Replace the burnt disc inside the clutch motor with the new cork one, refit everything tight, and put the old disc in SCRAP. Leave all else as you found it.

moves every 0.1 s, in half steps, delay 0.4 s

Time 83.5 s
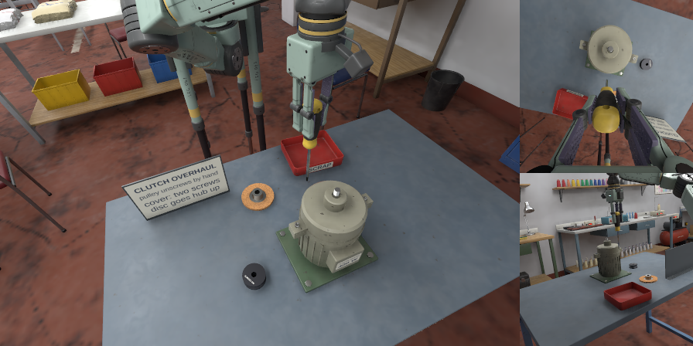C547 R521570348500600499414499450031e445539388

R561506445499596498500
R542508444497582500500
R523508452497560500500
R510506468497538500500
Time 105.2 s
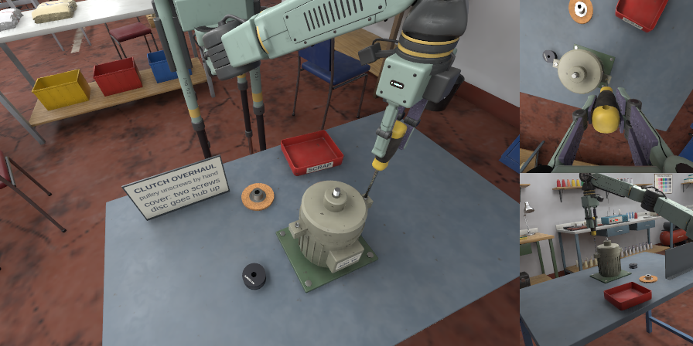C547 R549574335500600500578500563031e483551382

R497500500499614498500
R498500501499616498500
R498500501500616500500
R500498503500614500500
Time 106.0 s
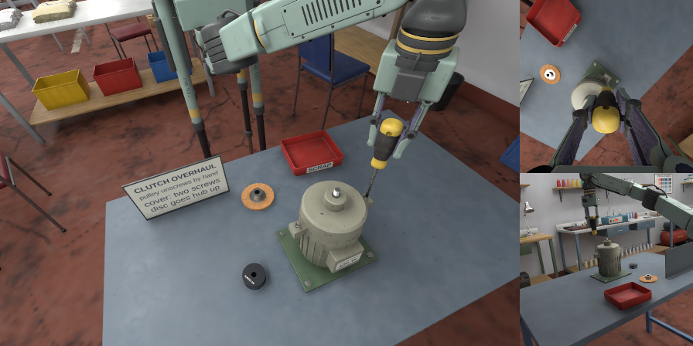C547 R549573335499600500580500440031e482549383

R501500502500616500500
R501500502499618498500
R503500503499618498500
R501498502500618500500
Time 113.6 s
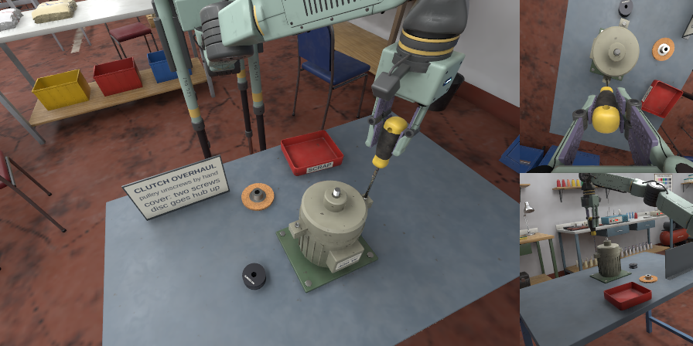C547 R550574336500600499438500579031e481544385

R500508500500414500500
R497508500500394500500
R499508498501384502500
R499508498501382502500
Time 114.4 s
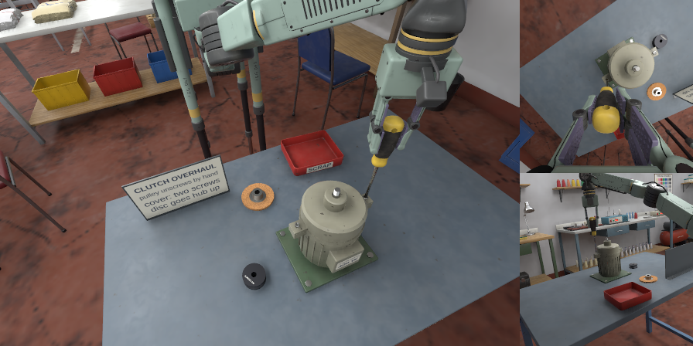C547 R550574336499600500400500505031e481546384

R499508496500384500500
R499508496500382500500
R499508496500382500500
R499508496500380500500
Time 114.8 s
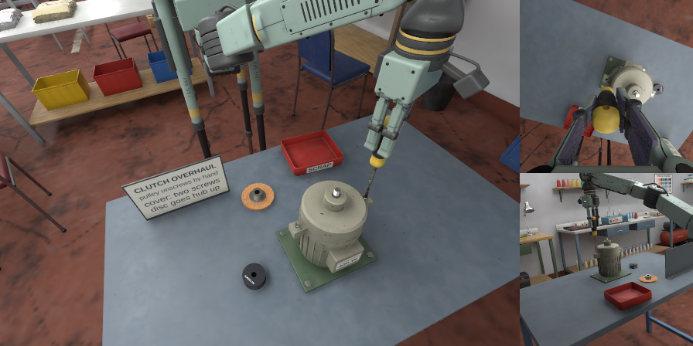C547 R549574336500600500430500429031e480547383

R501508494500380500500
R501508494500380500500
R501508494500382500500
R501508494500382500500
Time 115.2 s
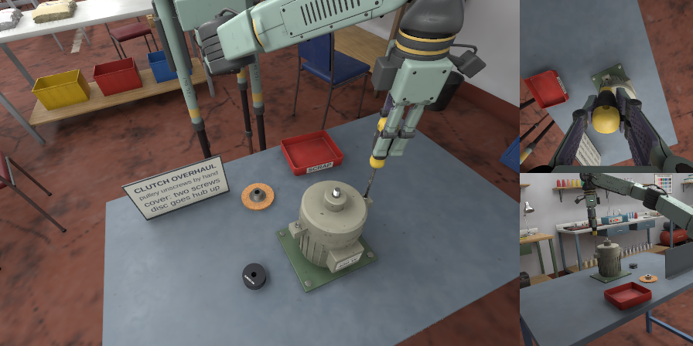C547 R549574336499600500505500400031e481549383

R502508496500380500500
R503508497500384500500
R503508497500402500500
R503508497501424502500
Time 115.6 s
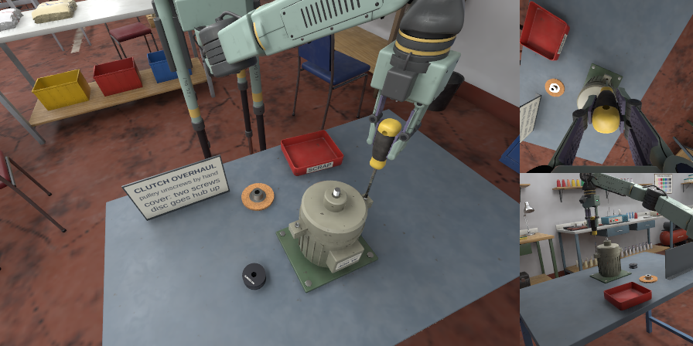C547 R549574335500600499577500437031e481550382

R502508496501456502500
hold
hold
hold
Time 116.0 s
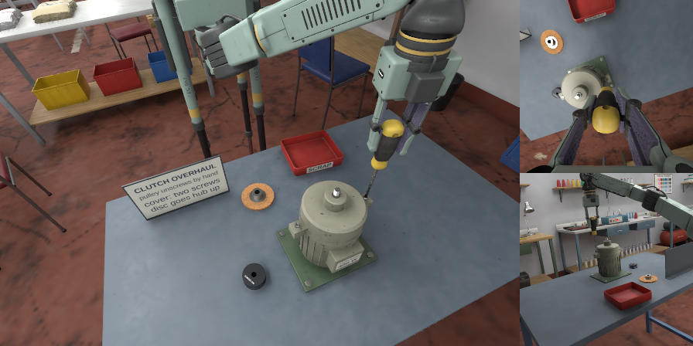C547 R549574335500600499600500507031e481551382

R502494499
R500478500
R493452504500504500500e509466521
R481436508499512498500e499448527
R458442519499530498500e459450516
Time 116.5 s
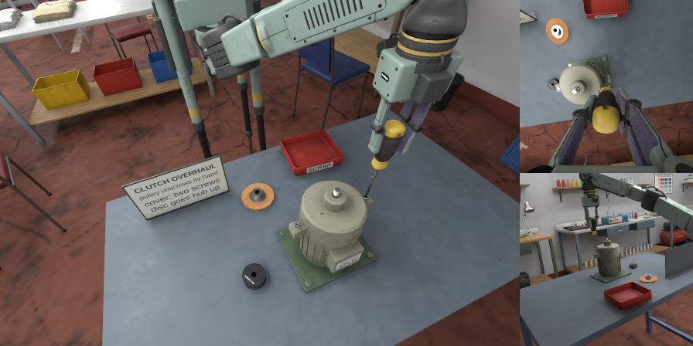C547 R549574335499600500598501519031e482551382

R432464528500548500500
R403490534502568499500
R383508537502582499500
R373522535502590499500
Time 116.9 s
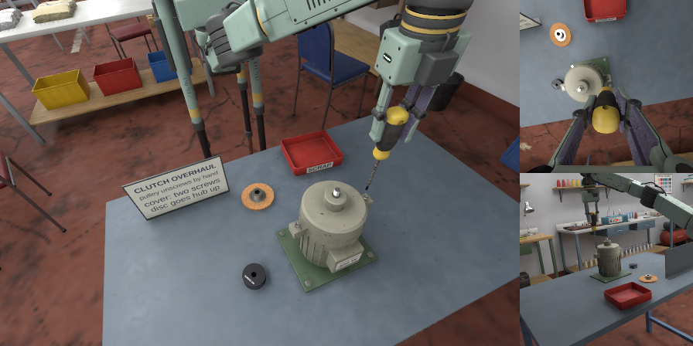C547 R548566335500600500599500515031e484545386

R374528530503590500500
R374534521503590500500e372508528
R374536514503588500500e381516532
R371540508502590499500e384514542
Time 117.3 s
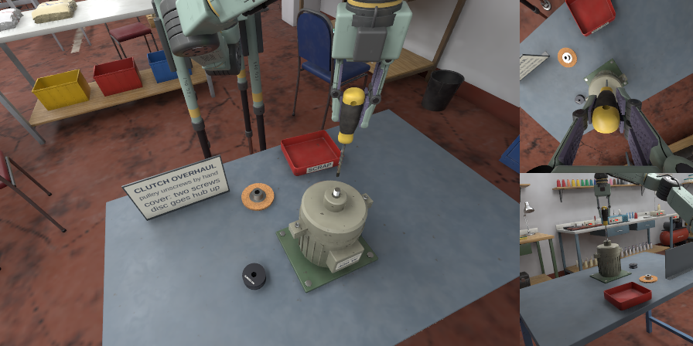C547 R529562342500600499595500470031e460539386

R373544504502590499500
R376546501500588500500e406514552
R378548497501586502500e413530546
R376550494501586502500e420532548
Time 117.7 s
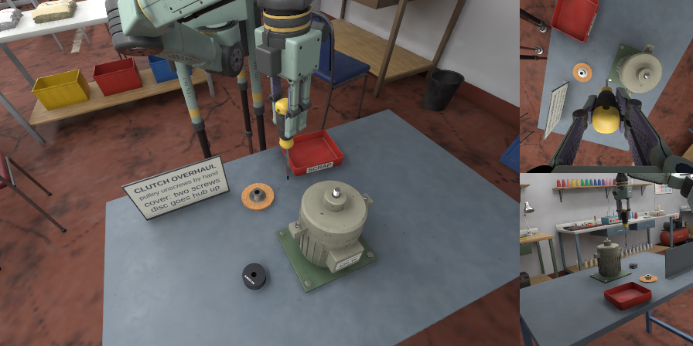C547 R504569347500600499559499419031e432540392

R379550492500584500500
R383550491500582500500
R382552489500584500500
R384558485500582500500e450524547
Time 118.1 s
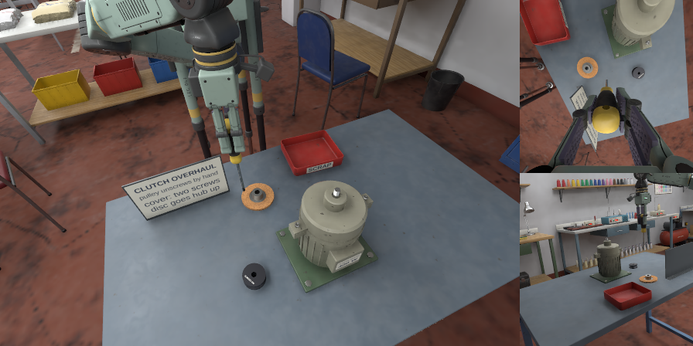C547 R477579347500600499498499400031e411544403

R389564486500576500500e451544535
R406576487500566500500e458550527
R431580492498550501500
R459574495500530503500
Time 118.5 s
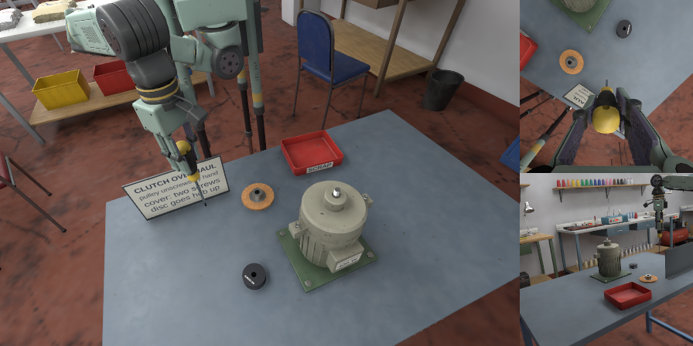C547 R452590345500600500441500419031e397548415

R482556497
R497536500500502500500
R500524500
R500512500
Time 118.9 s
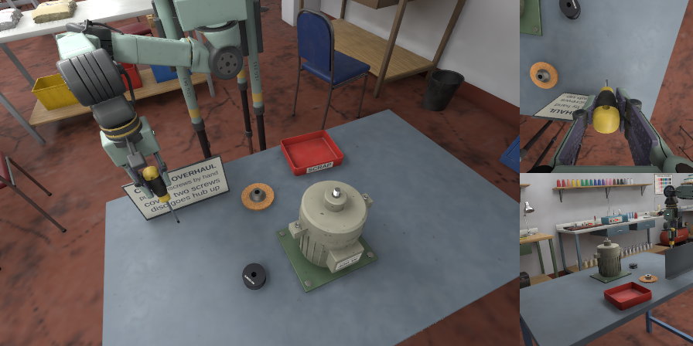C547 R433605343500600500411500455031e389557421

R500504500
hold
hold
R500502500500500500508
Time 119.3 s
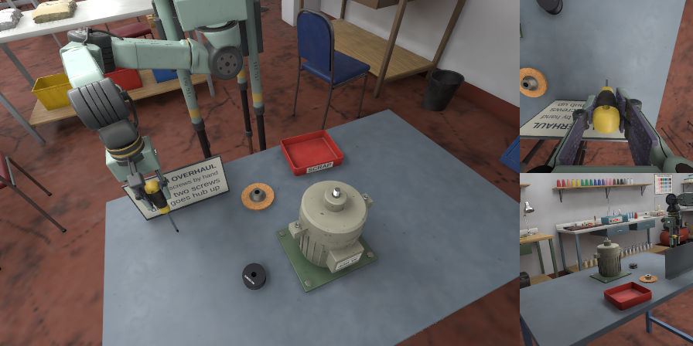C547 R431614343500600500408500460031e387560422

hold
R504502489
R513502471
R522506451
R528512437
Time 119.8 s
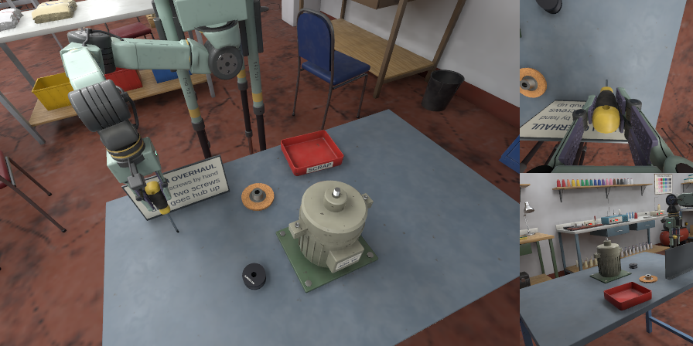C547 R430614343500600500408500460031e387561422

R532524426
R534536419
R536550421
R534558428
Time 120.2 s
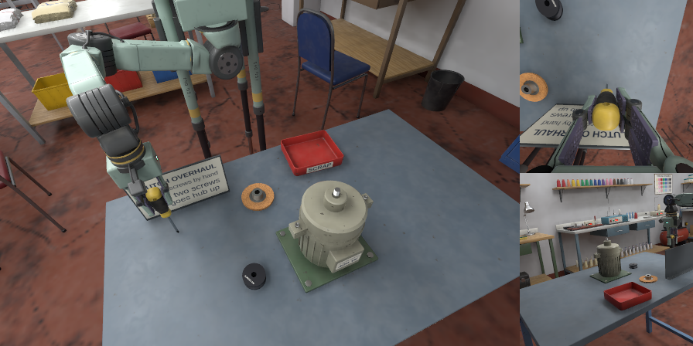C547 R433614337500600500408500460031e390561416

R529566434
R525572443
R521576454
R516576463
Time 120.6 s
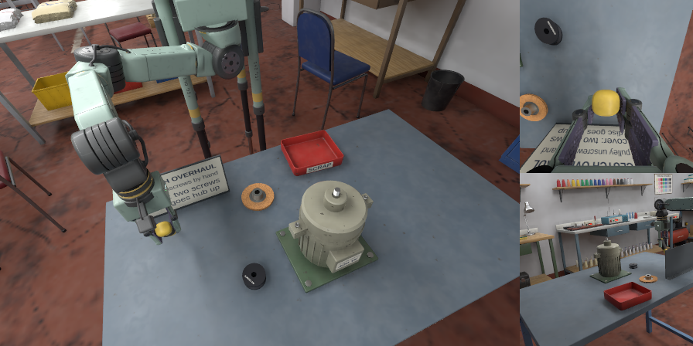C547 R439621322500600501408500460031e399565402

R512570474
R507560484
R505548491
R503536495
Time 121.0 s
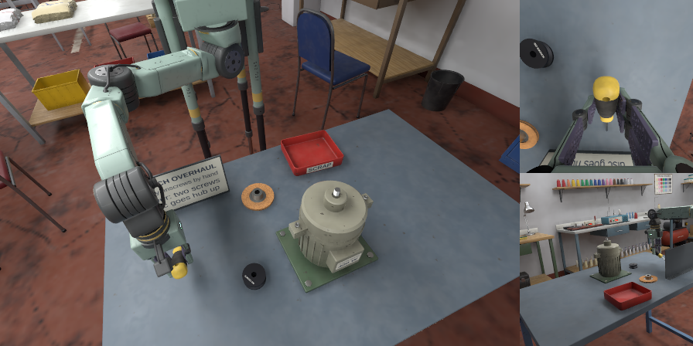C547 R445635310500600501408500460031e408573392

R500522497
R500510500
hold
hold
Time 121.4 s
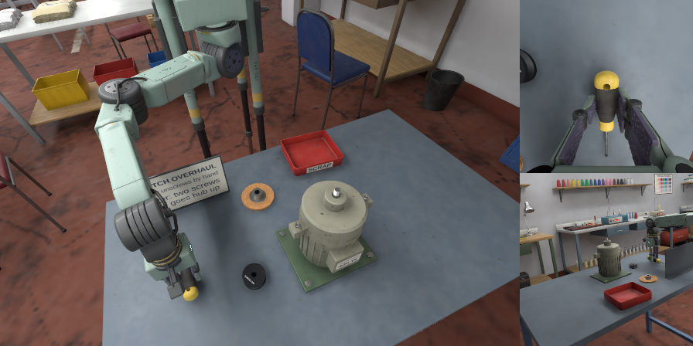C547 R446648306500600500408500460031e411580389

R500500500500500500517
hold
R500498500
hold
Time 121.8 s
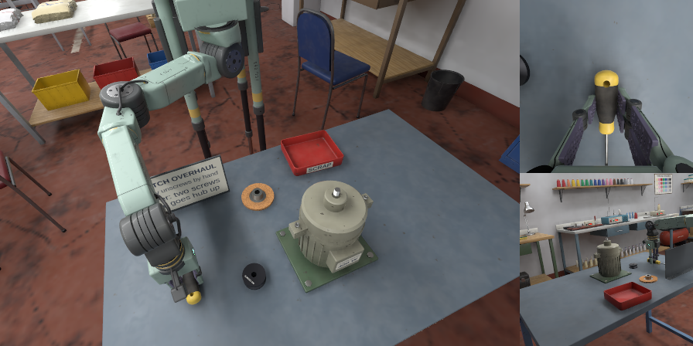C547 R447651306500600500408500460031e411582389

hold
hold
hold
hold
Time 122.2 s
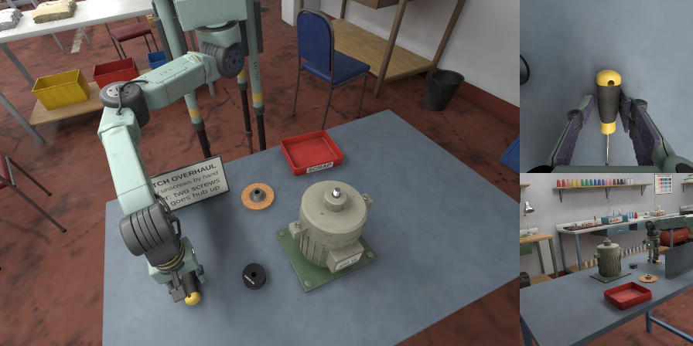C547 R447651306500600500408500460046e411582389

R500488500
R500470500
R507442502
R519422505
R546412511
R571412519500500500503
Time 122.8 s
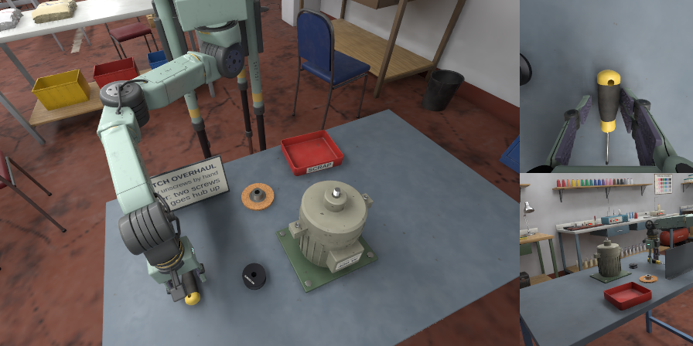C547 R447649306500600500408500460048e411581389

R587414524
R596414524501502502503
R596420524
R600422526
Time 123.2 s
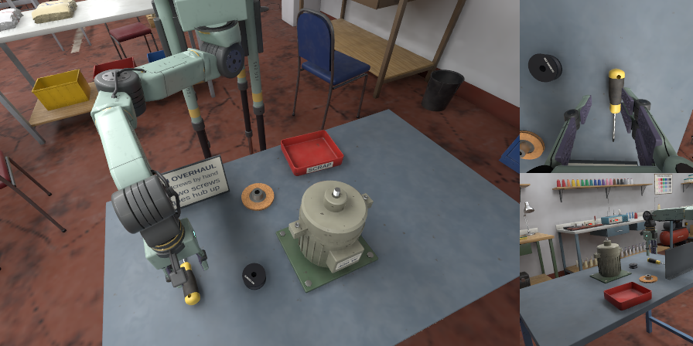C547 R453633307500600499408500460048e412573389

R601426528
R604428528500502497503
R607430528
R605434527
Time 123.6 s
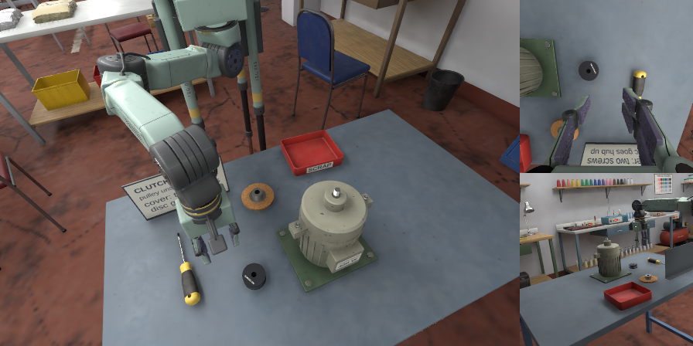C547 R473616313499600499408499461052e420563387

R607438528
R608440527500500500503
R610442529500502500500
R603448527
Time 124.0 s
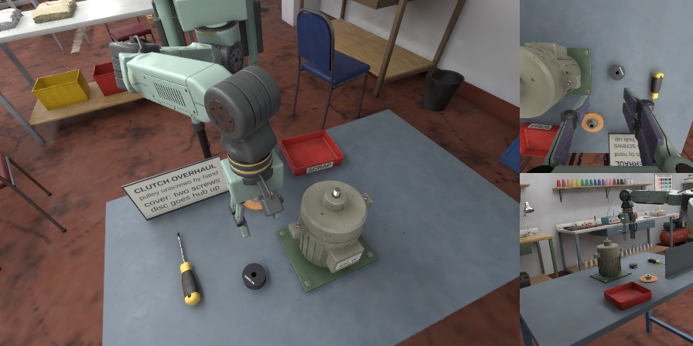C547 R495601318500600500408500462055e431556384

R590462524
R568484519
R540506511
R519518505
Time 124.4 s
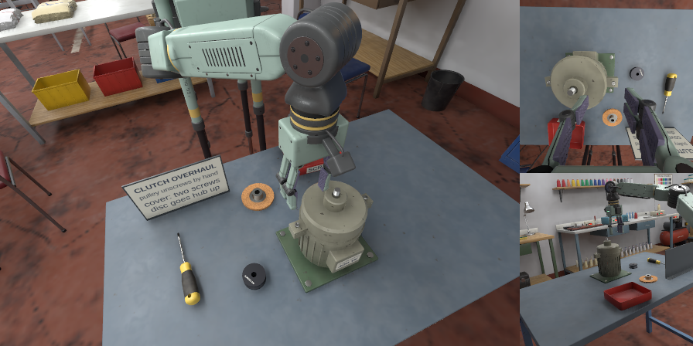C547 R517588324500600500407500463058e448550382

R506518501
hold
hold
hold
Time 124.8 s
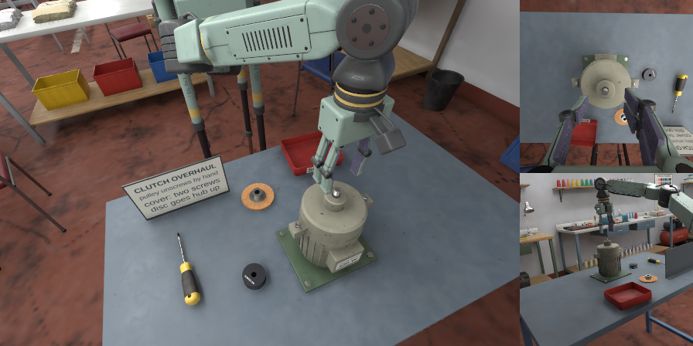C547 R529586328500600500407499463058e461548381

R500514500500500500497
R500532500
R499556498
R499570498
R500562500
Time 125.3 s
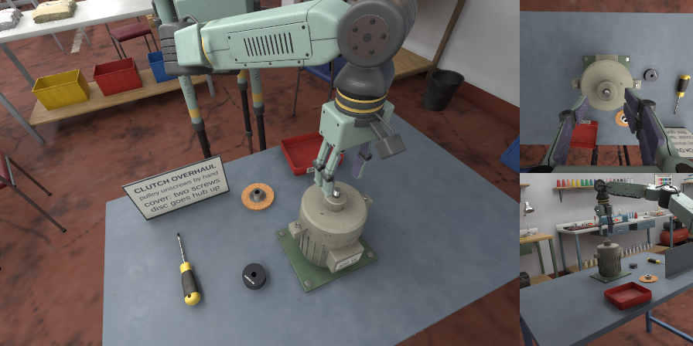C547 R530587328500600500407500463058e460549381

R500544500
R500520500
hold
hold
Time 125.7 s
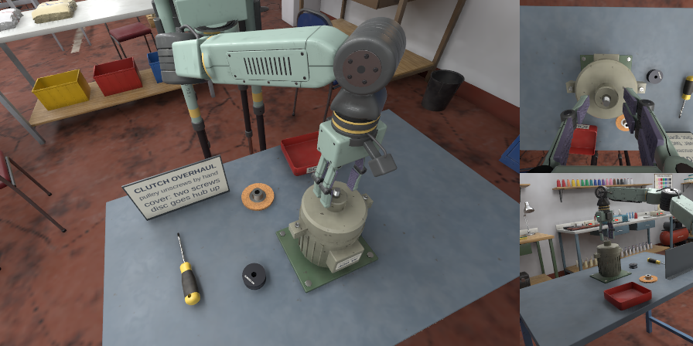C547 R530597327500600500407500463055e457553379

R501500502500500500478
hold
R500500500
hold
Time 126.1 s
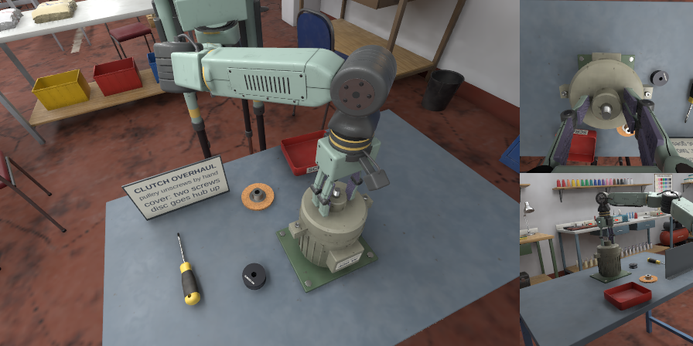C547 R530603327500600500407500463055e456555378

hold
hold
hold
hold
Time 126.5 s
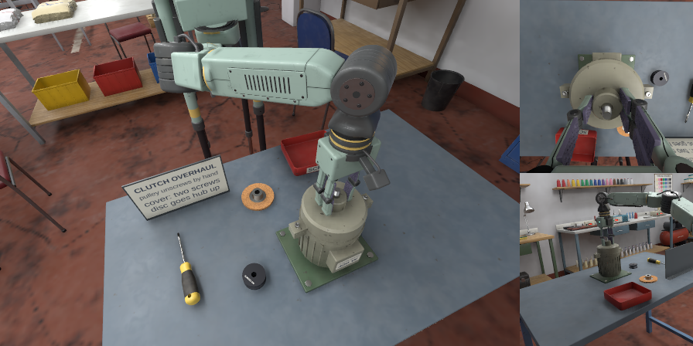C547 R530603328500600500407500463042e456555378

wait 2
R500486500
R500470500
R500448500
R500434500
R500430500500500500500
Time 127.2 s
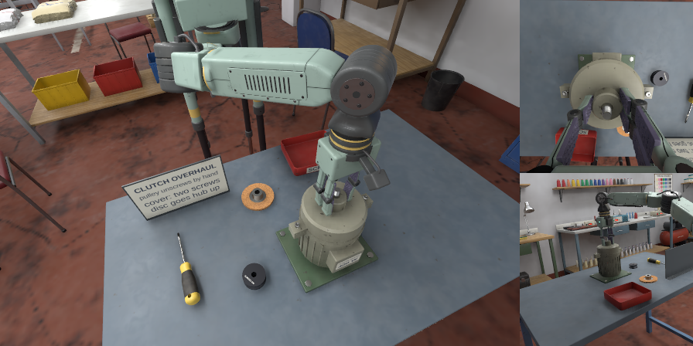C547 R530603328500600500407500463042e456555378

R501434502
R501434502
R501434502
R503436503
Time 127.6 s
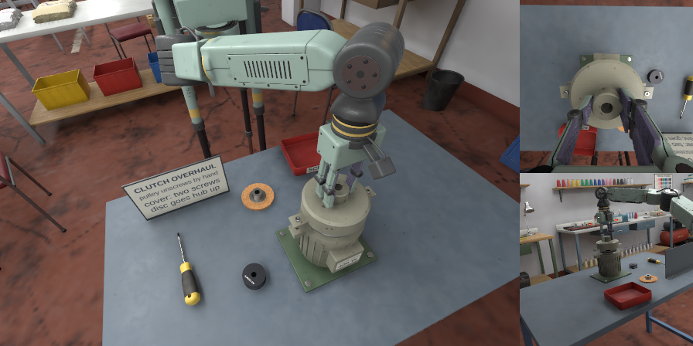C547 R530595327500600500407500463042e458552379

R505440509
R517460527
R534484547
R552514569
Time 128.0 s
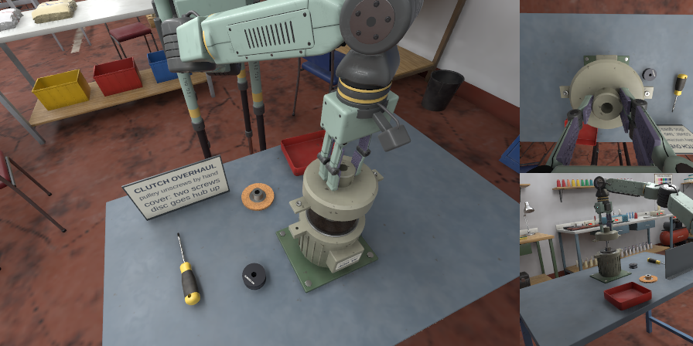C547 R530582327500600500407500463042e463547382

R566532583
R577550587
R581558581
R583572574
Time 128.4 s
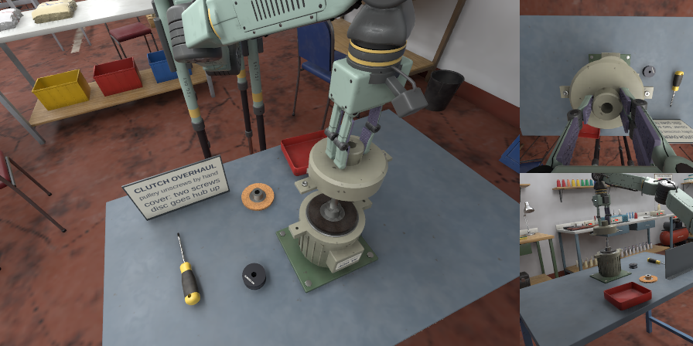C547 R534574333500600500407500463042e466543384

R581580563
R581588550
R580596540
R577598527
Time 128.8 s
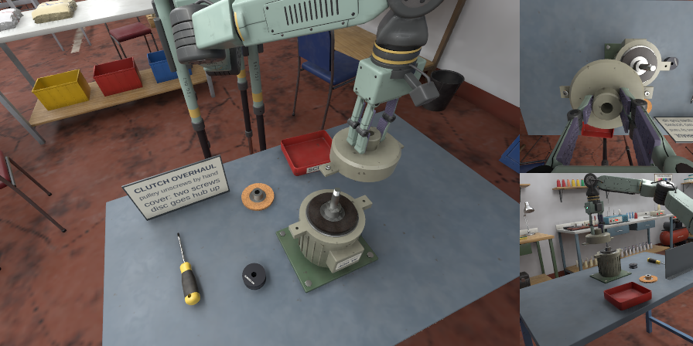C547 R549584350500600499407499463042e468544383

R573602520
R566604510
R558604504
R538592499
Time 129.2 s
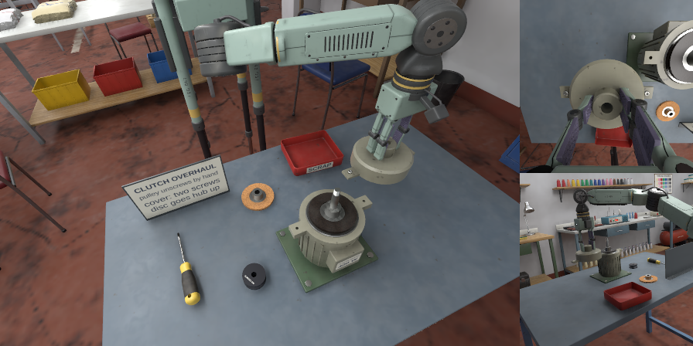C547 R566603361499600500407499463042e479551381

R517574499
R503550497
R499534498
R499518498
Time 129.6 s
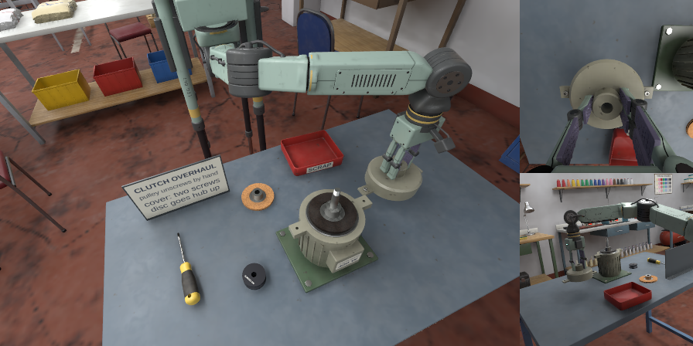C547 R580625364499600500407499463042e492563380

R500508500
R500504500
R500504500
R498506501
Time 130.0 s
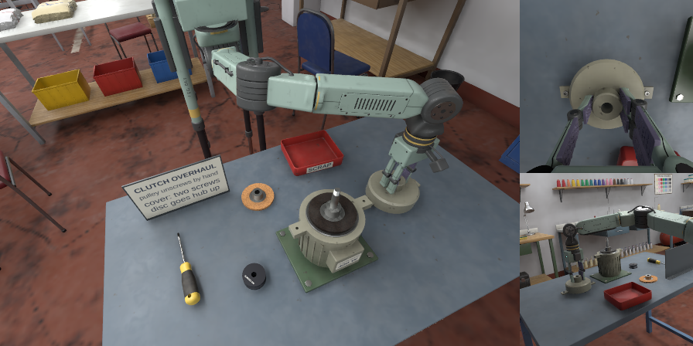C547 R582638363500600500407500463042e494569379

R500504500
R500500500
hold
hold
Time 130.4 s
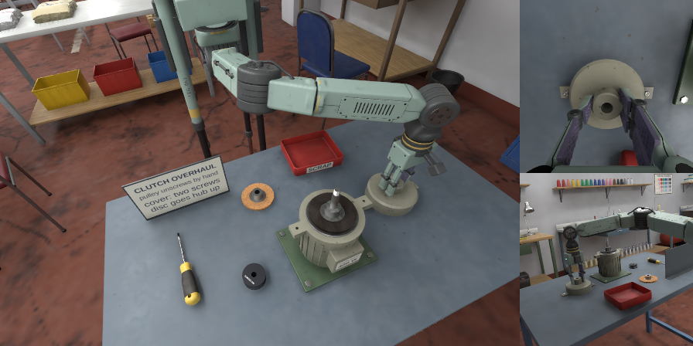C547 R582640363500600500407500463042e494571379

R500500500500500500513
hold
hold
hold
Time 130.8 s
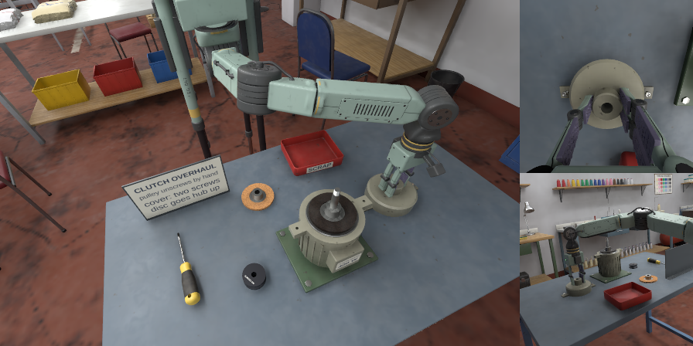C547 R582641364500600500407500463042e494571379

hold
hold
hold
R500486500
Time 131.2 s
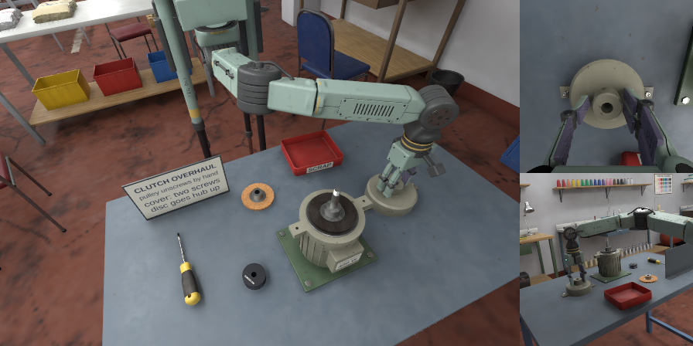C547 R583641363500600500407500463055e494571379

R500468500
R499440498
R496416498
R487392490
R472382482500500500497
R453388469
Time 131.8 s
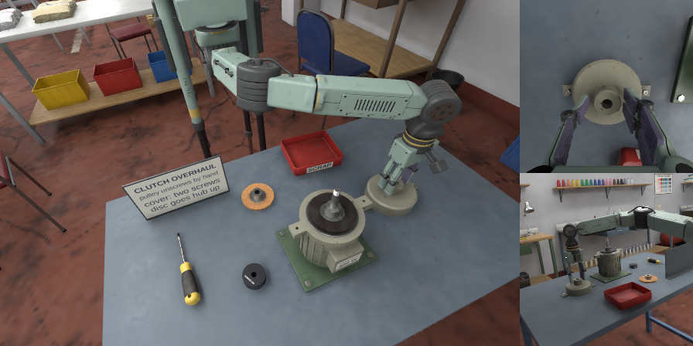C547 R582637364500600500407500463055e494569379

R439402457
R423416445
R413430439
R407438435
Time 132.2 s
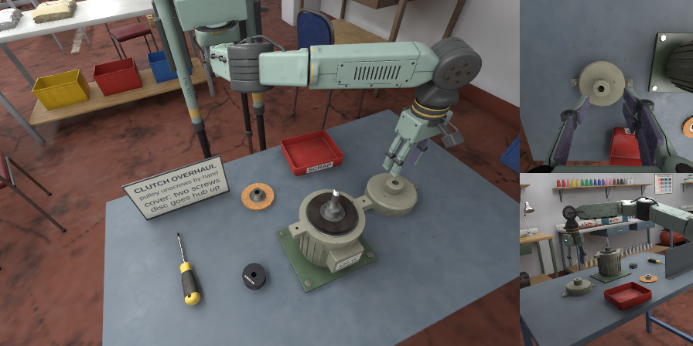C547 R578614361500600499407500463053e491560381

R403444433501500502496
R403456433
R401466431501500502494
R407478435
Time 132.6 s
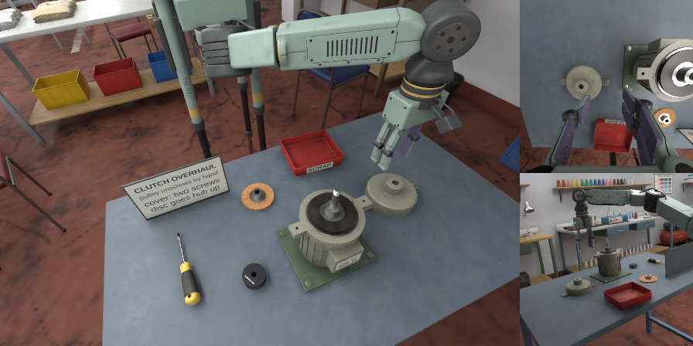C547 R562597349500600500407500463052e480552381

R417488444
R440498459
R461502472
R483502488498500501500
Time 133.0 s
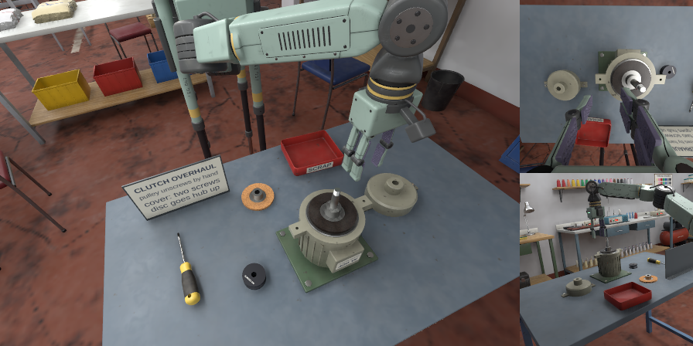C547 R541588335500600501407500463046e468548381

hold
hold
hold
R503512500500500500497
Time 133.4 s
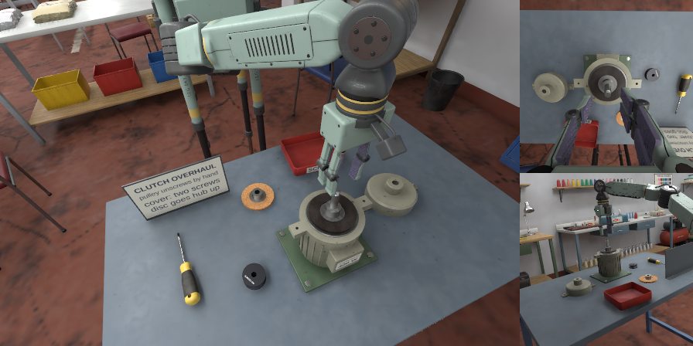C547 R530588327500600501407500463046e461548381

R503528500500500500496
R501552502
R500570500
R500578500
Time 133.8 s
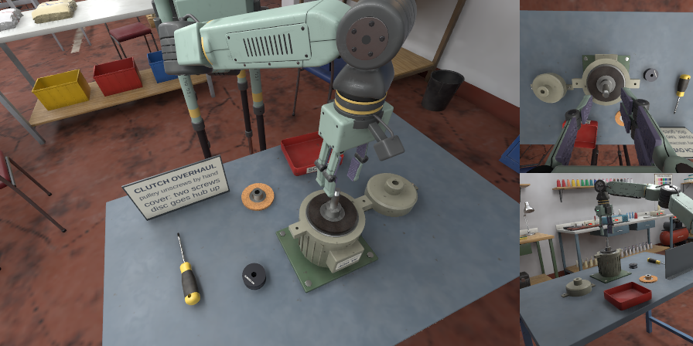C547 R530588327500600500407500463046e460548381

R500576500
R500560500
R501540502
R501518502
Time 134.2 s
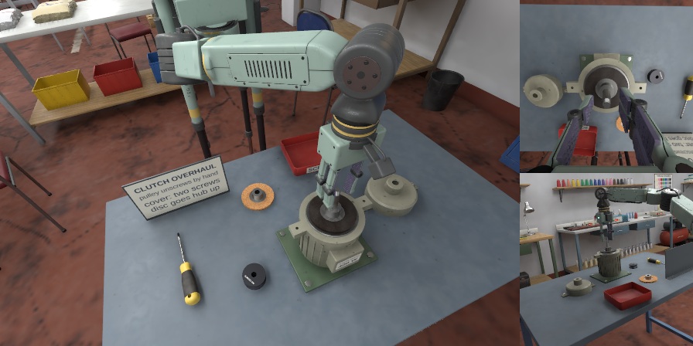C547 R530599328499600500407500463042e458552379

hold
hold
R500500500500500500480
hold
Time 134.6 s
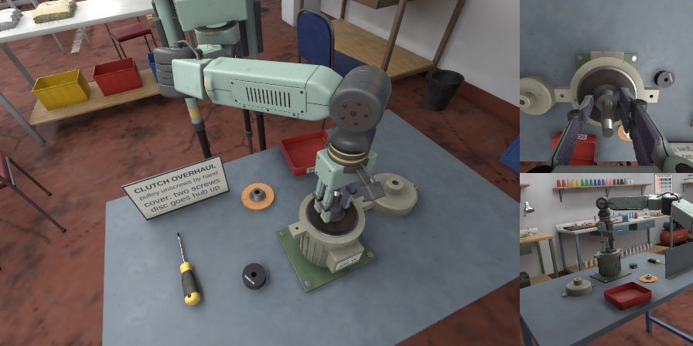C547 R530610328500600500407500463042e455557377

hold
hold
hold
hold
hold
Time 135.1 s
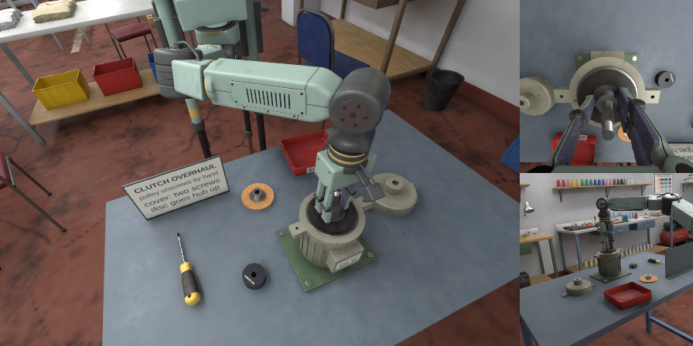C547 R530611328500600500407500463035e455558377

hold
hold
hold
R500486500
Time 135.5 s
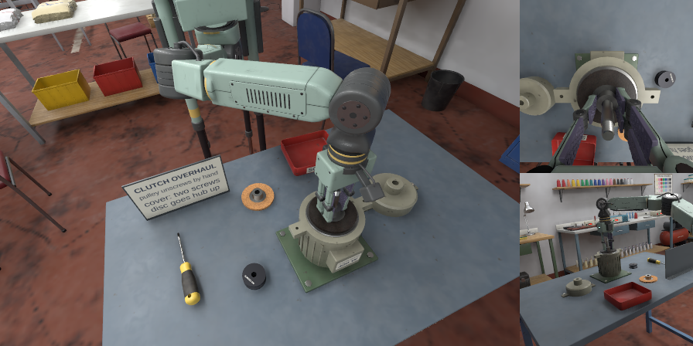C547 R530611328500600500407500463030e455558377

R500470500500500500490
R500446500
R500430500
R500420500
R500420500
R501422502
R501428507
